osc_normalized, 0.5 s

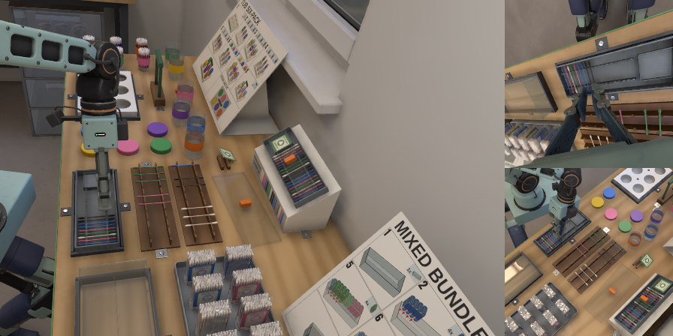R 300 34 62, 10 -31 -94, -25 91 -33, 12. Camera 480 -592 701, 13 77 -63, 98 -2 18

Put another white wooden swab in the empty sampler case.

[0.606, 0.030, 0.008, 0.000, 0.000, 0.000, 0.83]
